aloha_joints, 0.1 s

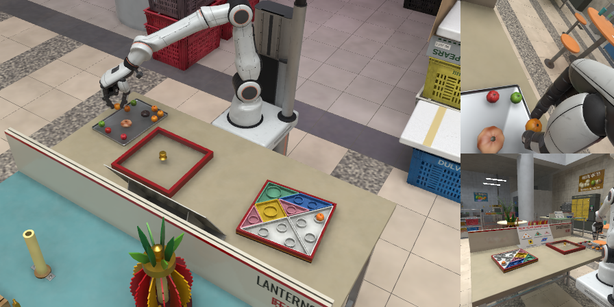R joints 46 1 113 -14 33 -1, 469 -402 90, 0 -1 -100, 65 -76 1, 10, tips 22 43 176, 22 86 178, 9 64 89, -14 60 80, -31 60 72. Torso joints 342. Base. Camera 1650 963 1348, -63 -41 -66, -56 83 2
[0.795, 0.023, 1.974, -0.241, 0.574, -0.016, 0.07, 0.022, 0.043, 0.176, 0.022, 0.086, 0.178, 0.009, 0.064, 0.089, -0.014, 0.060, 0.080, -0.031, 0.060, 0.072, 0.342, 0.000, 0.000, 0.000]

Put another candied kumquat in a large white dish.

[0.732, -0.052, 2.051, -0.233, 0.573, -0.029, 0.00, 0.022, 0.053, 0.174, 0.023, 0.076, 0.175, 0.009, 0.064, 0.089, -0.014, 0.061, 0.080, -0.031, 0.060, 0.072, 0.342, 0.000, 0.000, 0.000]
